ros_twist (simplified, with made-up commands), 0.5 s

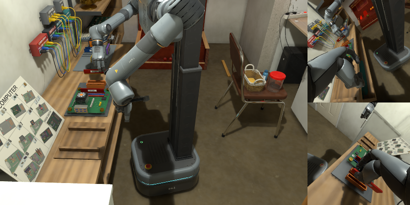R 357 -134 115, -2 5 -100, 18 98 4, 1, tips 17 38 122, 24 56 124, 6 54 124, -13 42 57. L 287 380 156, 0 0 -100, 1 100 0, 16, tips 17 -24 108, 26 -69 109, 6 -44 75, -13 -40 66. Base. Camera 366 1248 872, -18 -78 -60, -97 23 0

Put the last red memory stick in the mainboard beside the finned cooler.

right_twist: {linear: {x: -0.005, y: 0.229, z: -0.004}, angular: {x: 0.05, y: 0.00, z: 0.00}}
right_gripper: {position: 0.000}
right_thumb: {thumb_x: 0.000, thumb_y: 0.000, thumb_z: 0.000}
right_index: {index_x: 0.000, index_y: 0.000, index_z: 0.000}
right_middle: {middle_x: 0.000, middle_y: 0.000, middle_z: 0.000}
right_ring: {ring_x: 0.000, ring_y: 0.000, ring_z: 0.000}
left_twist: {linear: {x: 0.000, y: 0.000, z: 0.000}, angular: {x: 0.00, y: 0.00, z: 0.00}}
left_gripper: {position: 0.016}
left_thumb: {thumb_x: 0.000, thumb_y: 0.000, thumb_z: 0.000}
left_index: {index_x: 0.000, index_y: 0.000, index_z: 0.000}
left_middle: {middle_x: 0.000, middle_y: 0.000, middle_z: 0.000}
left_ring: {ring_x: 0.000, ring_y: 0.000, ring_z: 0.000}
cmd_vel: {linear: {x: 0.000, y: 0.000}, angular: {z: 0.000}}
